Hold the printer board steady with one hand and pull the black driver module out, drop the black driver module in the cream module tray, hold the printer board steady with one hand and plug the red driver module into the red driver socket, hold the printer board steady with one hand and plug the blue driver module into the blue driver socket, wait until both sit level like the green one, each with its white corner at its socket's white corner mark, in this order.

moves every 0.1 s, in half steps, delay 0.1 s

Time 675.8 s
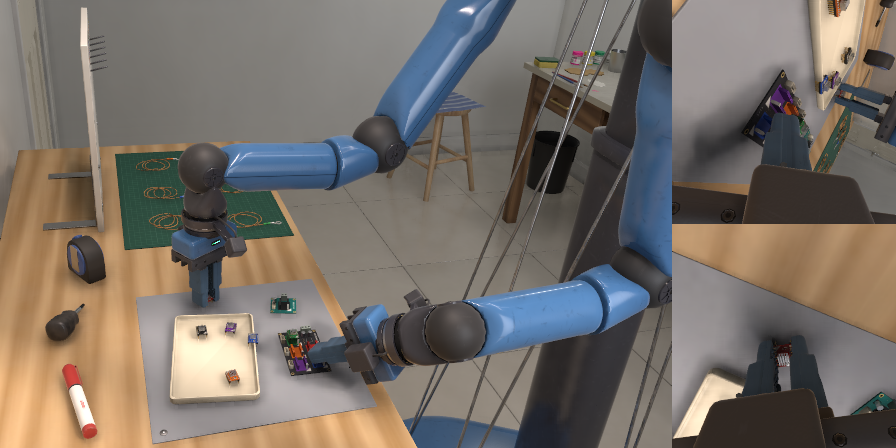C528 R462661487500600500563500578014e529605529 L507658453426553542454415527000e622621461

hold
R498500498
R498490498
R498478500
R498466500
R498456500
R498456498
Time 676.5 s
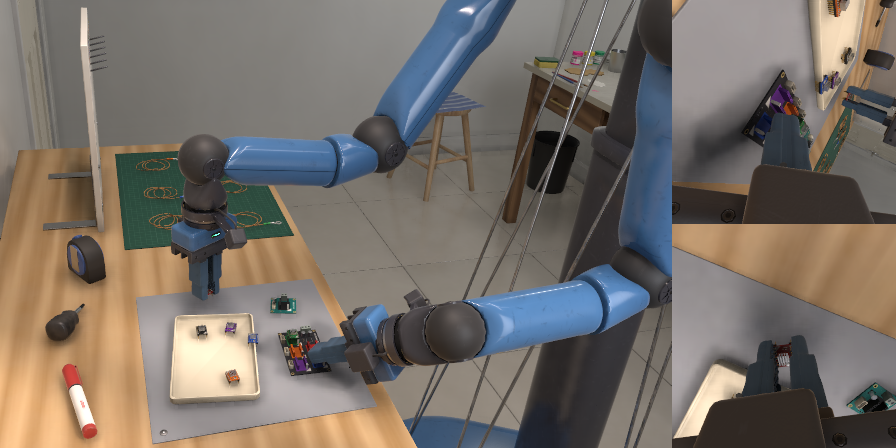C528 R462657487500600500563500578014e529605529 L507658453426553542454415527000e622621461

R500466500
R500482500
hold
hold
hold
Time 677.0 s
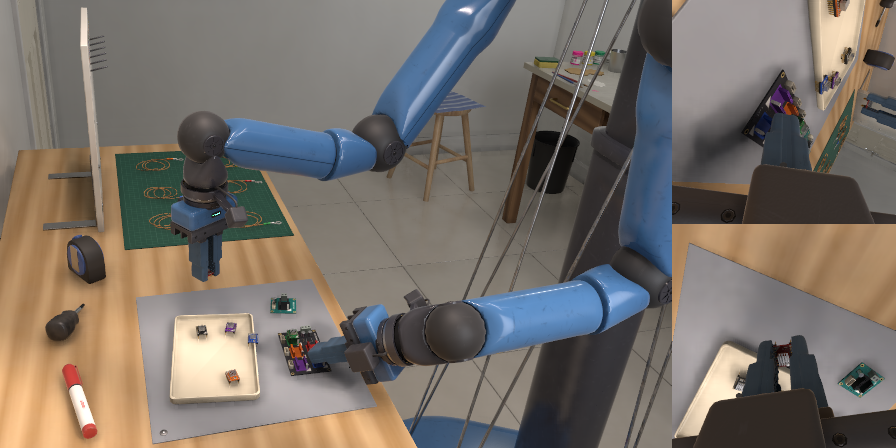C528 R462649487500600500563500578014e529604528 L507658453426553542454415527000e622621461

R511500491500480500500
R524500483500458500500
R533502478500444500500
R539502477500436500500
R542500473500432500500
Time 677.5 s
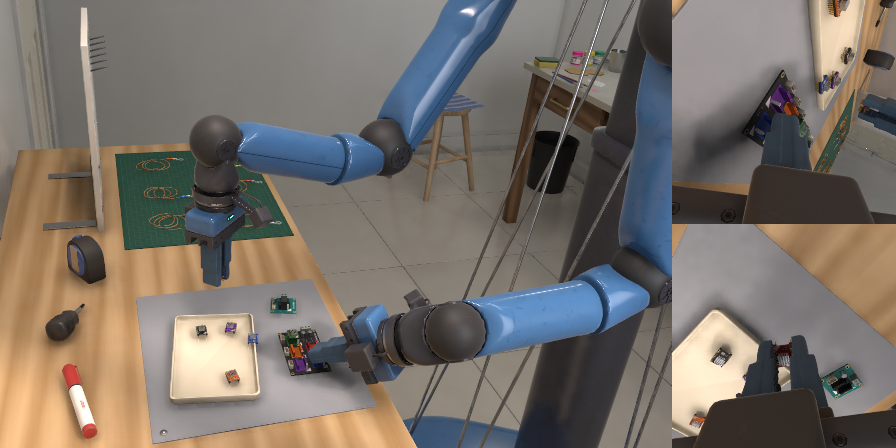C528 R468649483500600500534500594014e531606528 L507658453426553542454415527000e622621461

R542500473500430498500
R541500475500430498500
R541502475500430500500
R541502475500430500500
R542500473500430498500
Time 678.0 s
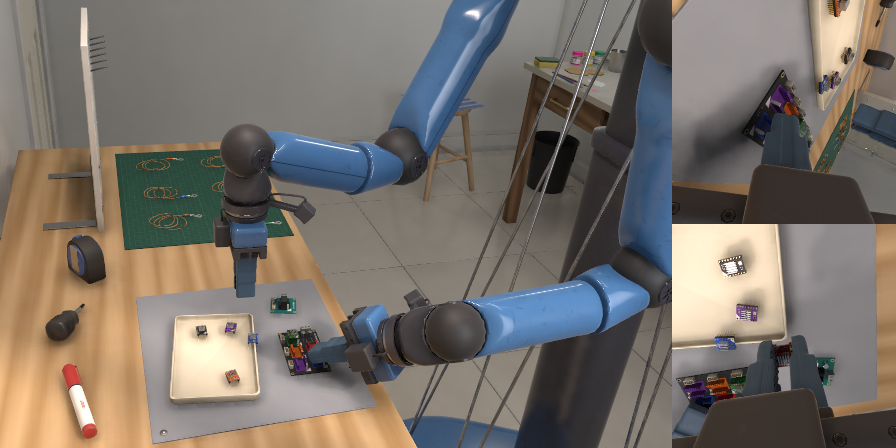C528 R480649476500600500468500595014e538609527 L507658453426553542454415527000e622621461

R542502473500430498500
R542502473500430500500
R542500473500430500500
R541500475500430500500
R541502475500432498500
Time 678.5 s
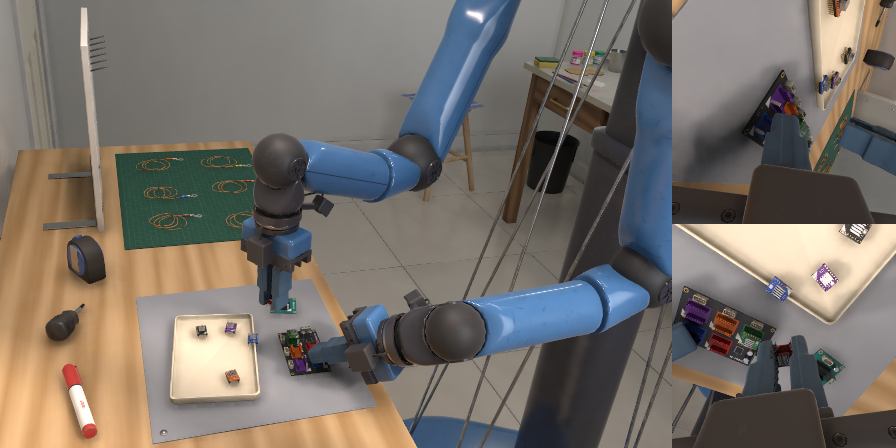C528 R491649469500600500416500554014e544611525 L507658453426553542454415527000e622621461

R541502475500432498500
R542500473500430500500
R542502473498432500500
R535512476500440500500
R528524481500450500500
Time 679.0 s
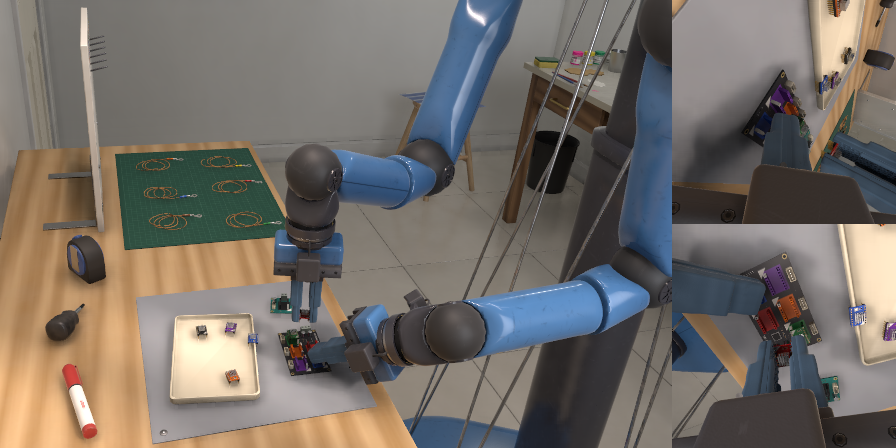C528 R503650462500600500400500491014e549612524 L507658453426553542454415527000e622621461

R517530490500472500500
R504528498
R498522500
R498518500
R498510500500500500500
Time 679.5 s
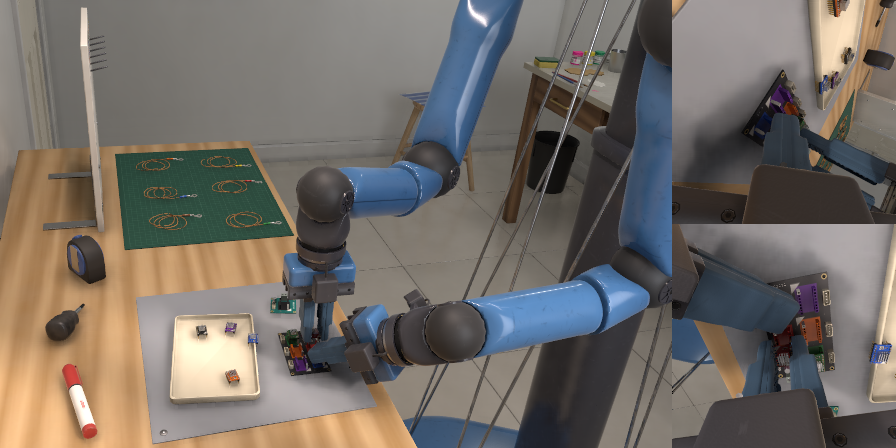C528 R506657460500600500403500474014e552613524 L507658453426553542454415527000e622621461

hold
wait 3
R500504498
R500506498
R500508500
R500510500
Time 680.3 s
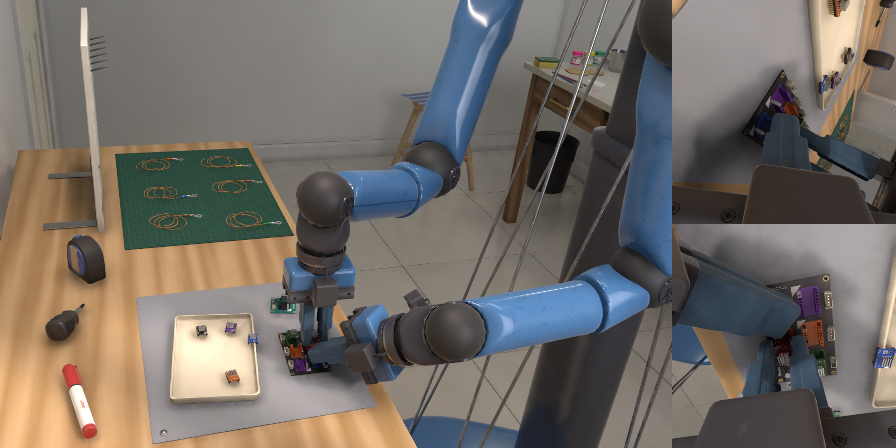C528 R507658460500600500403500474014e552613525 L507658453426553542454415527000e622621461

R500514500
R500518500
hold
R500518500
hold
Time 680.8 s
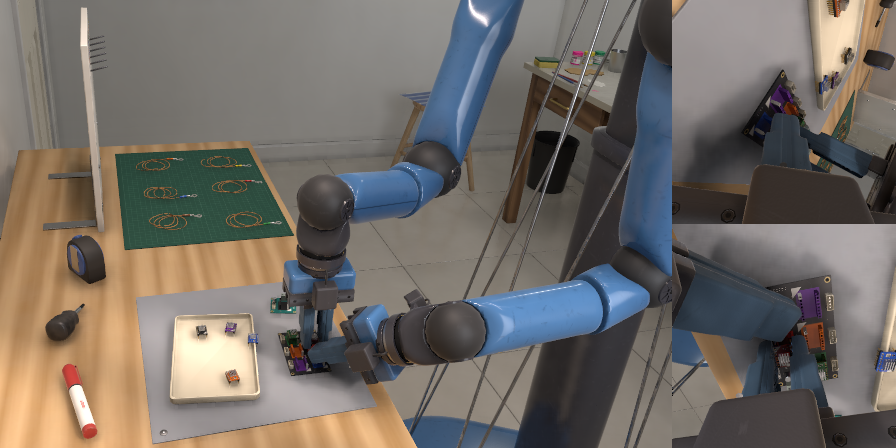C528 R507659460499600499403499474014e552613525 L507658453426553542454415527000e622621461

hold
R500508502
R500502502500500498514
R500502500500500498507
hold
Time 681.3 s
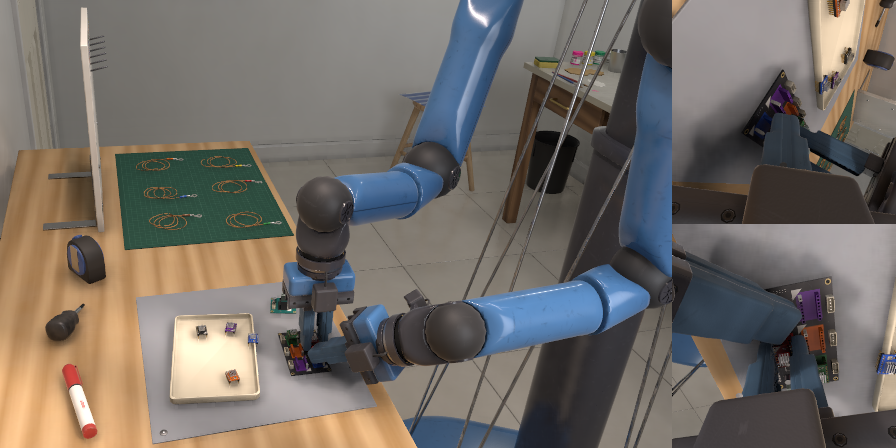C528 R507660460500600500403500474014e552613525 L507658453426553542454415527000e622621461

hold
hold
hold
R498498500
R498484500
R498474500
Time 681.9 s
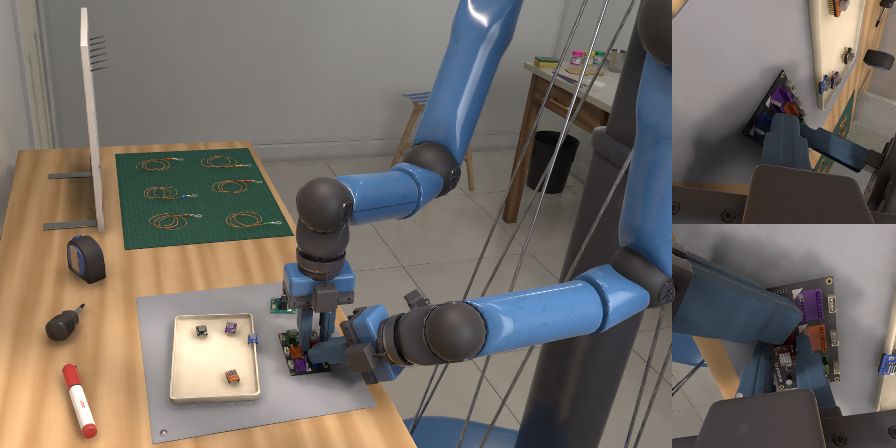C528 R507660460500600500403500474021e552613525 L507658453426553542454415527000e622621461

R498482498
R498494498
hold
R500500500500500500479
hold
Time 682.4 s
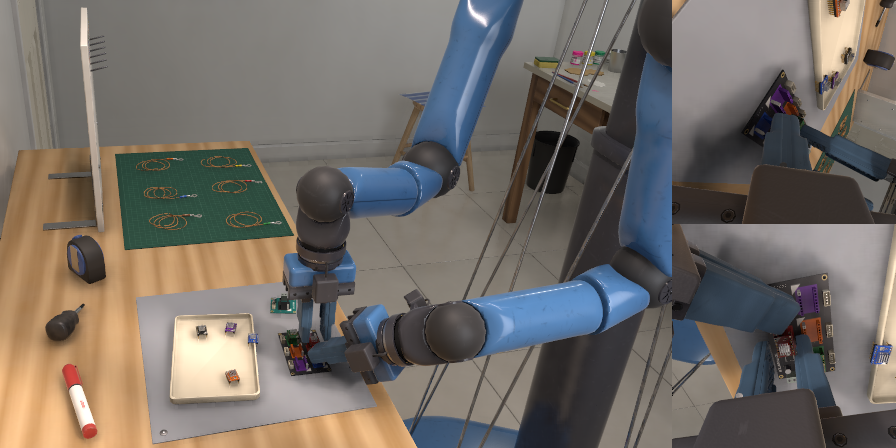C528 R507656460500600500403500474021e552613524 L507658453426553542454415527000e622621461

hold
hold
hold
hold
R498502500
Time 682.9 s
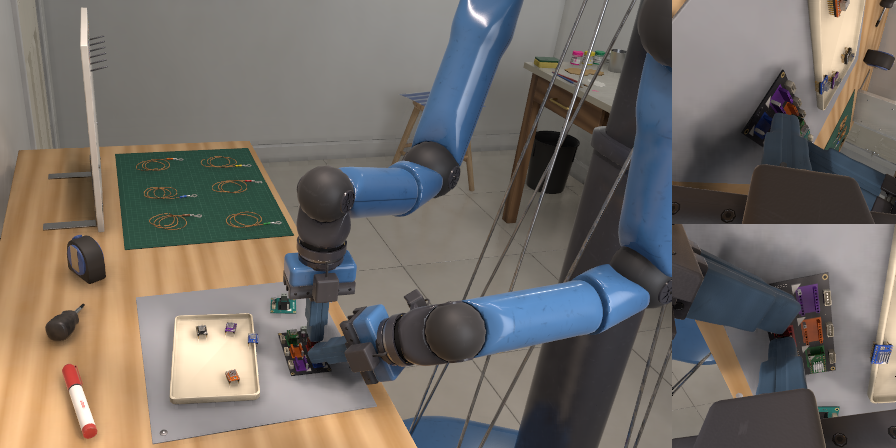C528 R507656460500600500403500474000e552613524 L507658453426553542454415527000e622621461

R498510500
R498518500
R498522500
R498530500
hold
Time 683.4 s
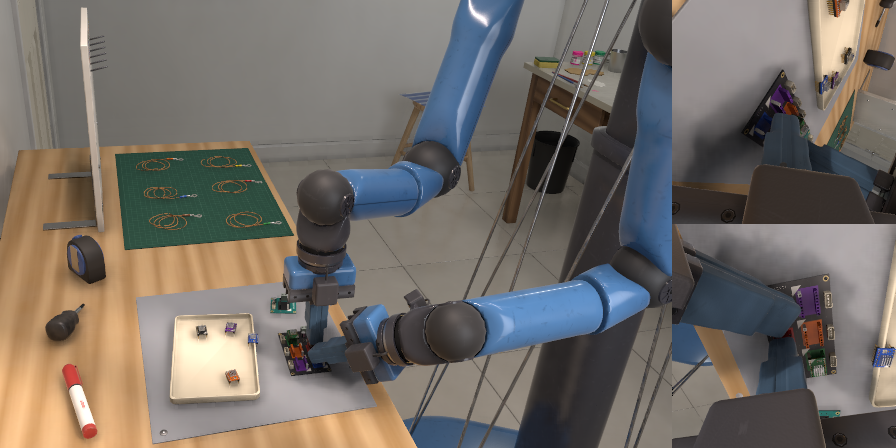C528 R507658460500600499403500474000e552613525 L507658453426553542454415527000e622621461

R498522500
R498508500
R498490500502500500524
R498474500
R500464498
